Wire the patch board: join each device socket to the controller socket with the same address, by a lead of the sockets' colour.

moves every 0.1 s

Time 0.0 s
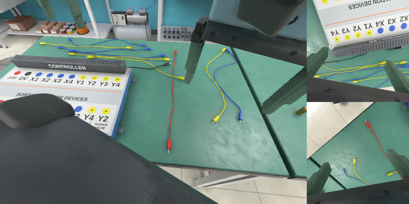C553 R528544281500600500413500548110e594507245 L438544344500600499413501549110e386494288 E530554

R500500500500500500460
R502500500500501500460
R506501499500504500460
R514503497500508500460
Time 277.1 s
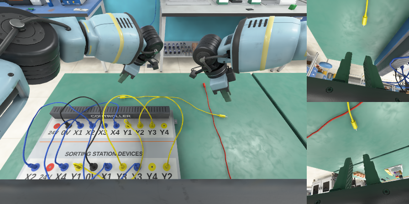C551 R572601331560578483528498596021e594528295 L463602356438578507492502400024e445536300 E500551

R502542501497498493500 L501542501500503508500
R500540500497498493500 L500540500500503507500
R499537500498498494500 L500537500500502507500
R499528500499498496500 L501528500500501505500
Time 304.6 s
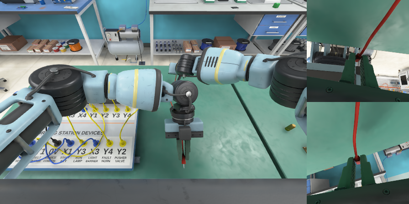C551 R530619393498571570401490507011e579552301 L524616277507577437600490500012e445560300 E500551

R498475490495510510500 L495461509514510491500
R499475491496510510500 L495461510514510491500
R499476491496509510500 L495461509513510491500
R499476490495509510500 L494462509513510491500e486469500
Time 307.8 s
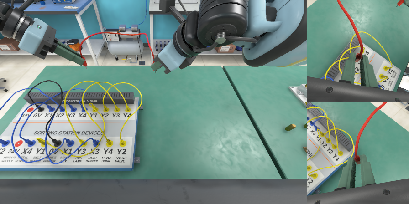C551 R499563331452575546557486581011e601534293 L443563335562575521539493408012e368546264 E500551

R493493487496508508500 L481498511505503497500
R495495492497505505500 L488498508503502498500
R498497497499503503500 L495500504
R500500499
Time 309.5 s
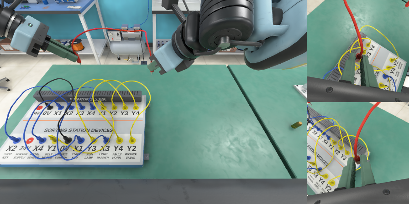C551 R498562327450573547563493577011e601534293 L439562338565573522536496407012e366548262 E500551

B491528500
B490531500
B490533499
B489534499
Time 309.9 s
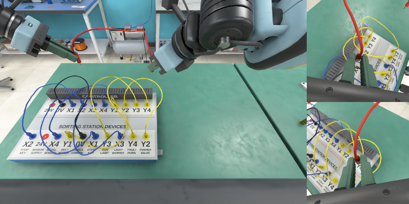C551 R498561328450573547563493577011e599534292 L439562338565573522536496407012e365548262 E500551

B488536500
B488537500
B488538499
B488538499
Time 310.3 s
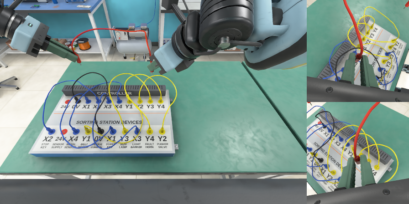C551 R498561328450573547563493577011e601534293 L439562338565573522536496407012e367548263 E500551

B488539500
R500500500 B488539500
B487538499
B488537499
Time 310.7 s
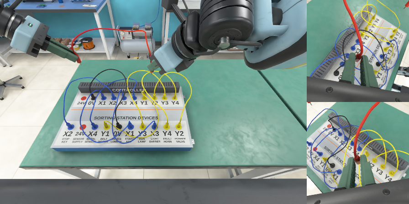C551 R498561327450573547563493577011e599534292 L439562338565573522536496407012e365548262 E500551

B489535500
B489534500
B489532500
B490531499
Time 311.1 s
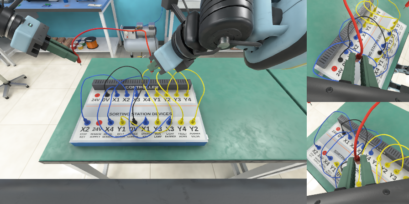C551 R498562327450573547563493577011e599534292 L439563338565573522536496407012e365548262 E500551

B491528499
B492525500
B493522500
B494519500
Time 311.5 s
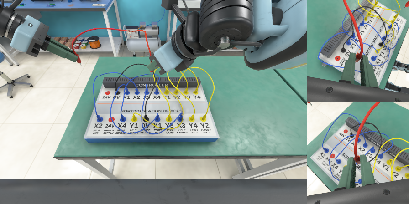C551 R498562328450573547563493577011e601534293 L439562338565573522536496407012e367548263 E500551

B495516500
B496513500
B497509500
B498505500
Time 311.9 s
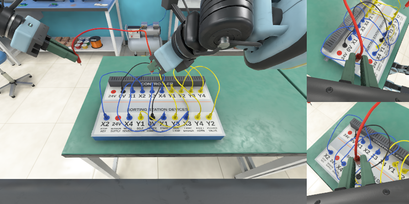C551 R498561328451573547563493577011e601534293 L439563338565573522536496407012e367548263 E500551

hold
hold
hold
hold
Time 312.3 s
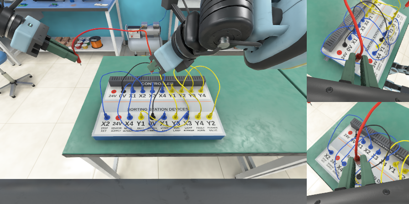C551 R498561328450573547563493577011e601534293 L439562338565573522536496407012e366548263 E500551

hold
R494502499 L501502502
R486504498 L503505505
R473507496 L505511509
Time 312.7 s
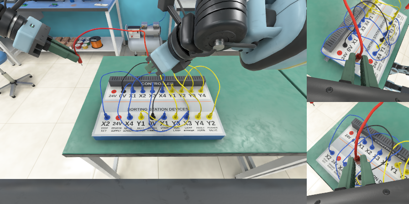C551 R495562327450573547563493577011e598534294 L439563339565573522536496407012e367548264 E500551

R463510495 L507516514
R456512494500500501500 L509520518
R454513493e458502513 L512523520
R455516493e457502510 L512525521501500500500
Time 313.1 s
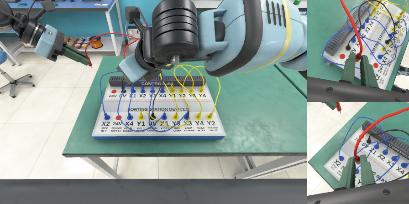C551 R477567324450573546563494577011e582535300 L443572346565573521536495407012e371551269 E500551

R457520493500499500500e459507508 L511527520
R463527494e465514506 L510528519501499499500
R471535495e473520504 L510531517
R483539497500500501500e484523503 L508529514
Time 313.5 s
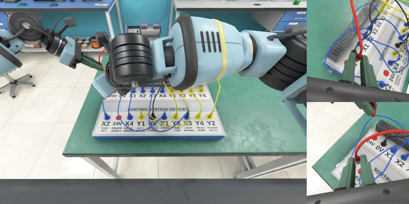C551 R461579322450573546562494578011e566541303 L448585355566572522536496407012e377556275 E500551

R494542499e494525501 L506529510
R499545499e499528500 L504532506
R500542500e499526499 L502529504501500500500
R500545499e499528499 L500534500
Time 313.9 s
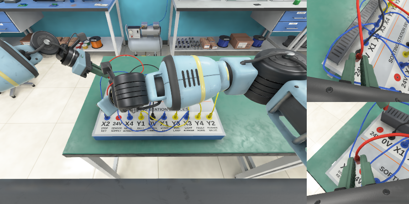C551 R459598321449573546562494578011e564552303 L450598358565572523536496407012e379562276 E500551

R500541499e499525498 L499531500
R502532499 L499528500
R504522499 L500524500
R507512499 L501517500
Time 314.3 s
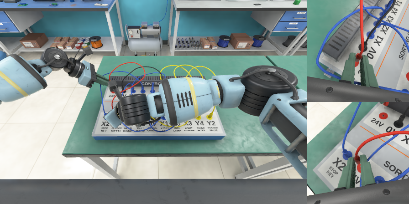C551 R459611321449573546563494578011e564561302 L450609358566572523536496407012e380567275 E500551

R509505498 L500511499
R506500498
R502500499 L500501500
hold
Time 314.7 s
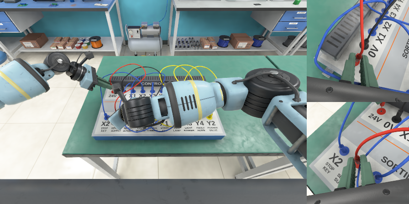C551 R462613320449573546563494578011e566562302 L450613358566572523536496407012e380568275 E500551

hold
L500500500
hold
L500503500500500501500
R500501501 L500506501
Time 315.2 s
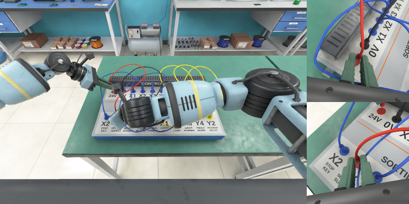C551 R462613320449573546563494578011e566562302 L450614358565573523536497407012e381568275 E500551

R501503501 L501506501501500501500
R501504500 L501505500
R500505500 L500505499
R500508500499500500500 L499507499
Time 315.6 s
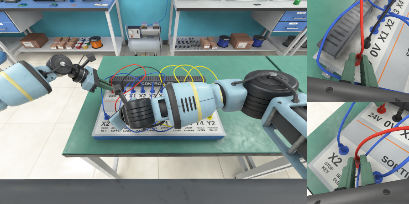C551 R462615321449572546562494578011e566563302 L450616358565573524536498407012e381569276 E500551

R501511500498500499500 L499510499499500501500
R501514500497500499500 L500515498499500502500
R501518500496500498500 L500519498499500503500
R502520500496500498500e497504499 L499521497498500504500
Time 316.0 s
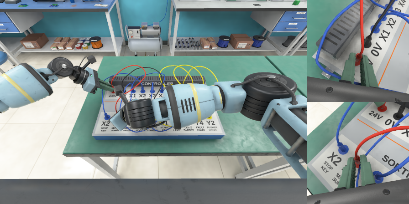C550 R462616321448572545562496578011e567565302 L450617359564572526537500407012e381570276 E500551

R502523500495500497500 L499525496
R502526500 L499529496496501504500
R503527500494501495500 L499531496
R502525501 L499531495
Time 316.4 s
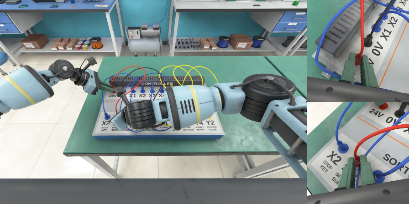C550 R461618322447572545562498578012e567566302 L449619359564572527538501407012e380571276 E500551

L499529495495501505500
hold
hold
R502519501496500495500 L499523496
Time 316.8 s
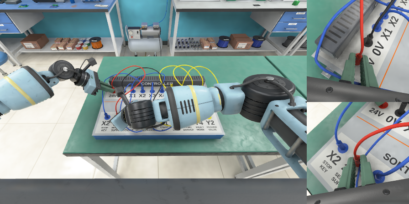C550 R461618322447572545562498578011e566566302 L449619359564572528538502407012e380572276 E500551

R502515501497500496500 L499518496494502504500
R501510501499500496500 L500513497495502502500
R501505501500500496500 L500507498496501501500
R501502501501500497500 L500503499
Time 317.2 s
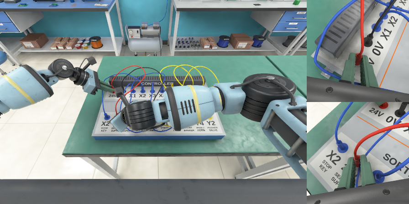C551 R462618320448573545562496578011e567565301 L450618358565572525537499407012e381571275 E500551

R500500501 L500500500497501501500
R500499501 L500499500
L500499499499500500500
hold
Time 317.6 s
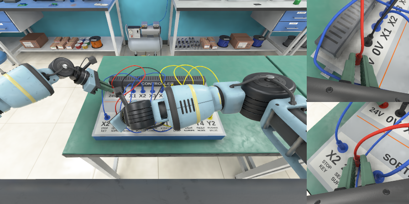C551 R462618320449574545562495578011e566565301 L450619358564573523536498407012e382571275 E500551

hold
R500500500500500500500 L500500500500500500500
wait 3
R500500500500500500500
hold
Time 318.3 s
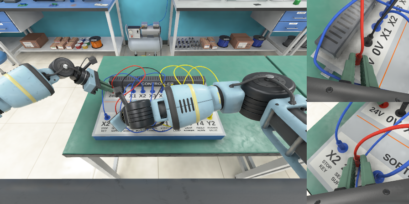C551 R462618320449574544562496579011e566564301 L450619358564573523536498407012e382571276 E500551

hold
hold
R500500500500500500510 L500500500500500500510
hold
hold
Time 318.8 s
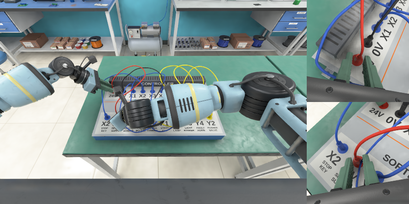C551 R462618321449574544562495579021e566564301 L450618358564573523536498407022e382571276 E500551

hold
R501500499501500500500 L499501499
R503494498502501501500 L497494498
R506486496 L494485497500500499500
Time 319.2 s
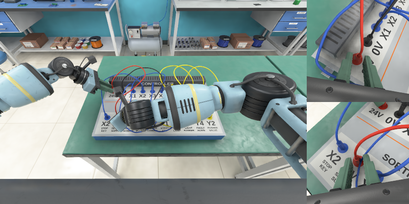C551 R462617320449573546562495578021e567564301 L449617358564573523536498407022e381570275 E500551

R510474493 L489474495
R515466491 L486467494
R522466493e522475501 L485465495
R530470497 L488469496
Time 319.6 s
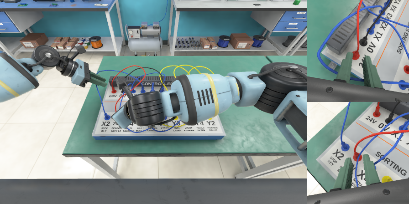C551 R469604317449573546562495578021e574556302 L444604356565573523536498407022e376565272 E500551

R538471501 L491471498
R542474504500500500529 L492474499499500500529
R545475505e546480485 L492474499
R547475506e548479481 L492474500
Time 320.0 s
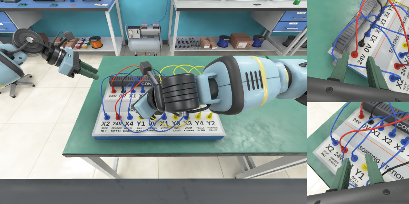C551 R487592318449573546563494578037e592548298 L440592355565573523536497407041e374560271 E500551

R548476506e549482476 L493476500
R549478507e548485472 L494477500
R548476508 L494475500
R549478508 L494478500
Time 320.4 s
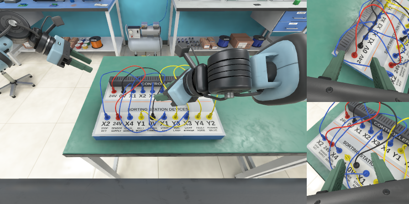C551 R508581322449573546562494578050e613541286 L437581355565573523536497407051e374556272 E500551

R549478507 L494478500
R549478508 L494477500
R549478508 L494477500
R548478508e526495464 L494478500
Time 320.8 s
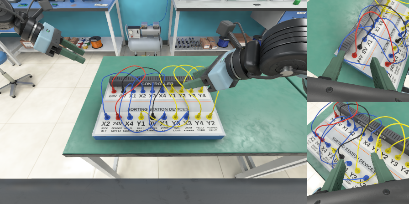C551 R530571325449573546562495578050e629539270 L434571355565573523536497407051e374552272 E500551

R546480507 L495479500
R540482507 L495481500
R529487505 L496487501
R517492503 L498493501
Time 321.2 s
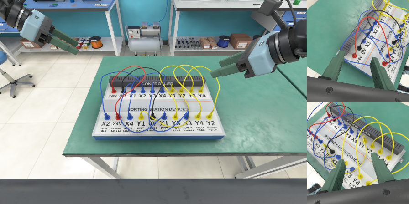C551 R546564328449573546562495578050e637539259 L432564355565573523536497407051e374549273 E500551

R508497502 L499497500
hold
hold
hold
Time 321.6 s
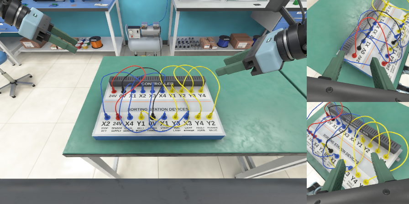C551 R549562328449573546562495578050e637539257 L432562355565573523536497407051e374548273 E500551

hold
hold
hold
hold
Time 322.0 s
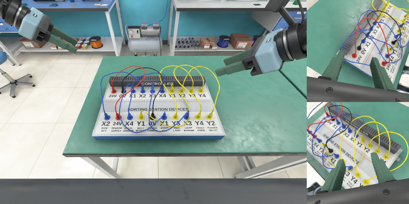C551 R549563328449573546562495578050e637539257 L432562355565573523536497407051e374548273 E500551

hold
hold
hold
hold
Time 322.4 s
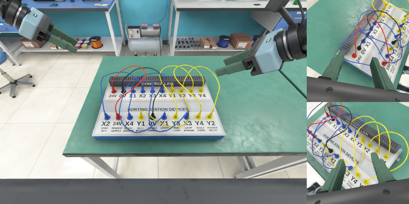C551 R549563328449573546562495578050e637539257 L432562355565573523536497407051e374548273 E500551

done
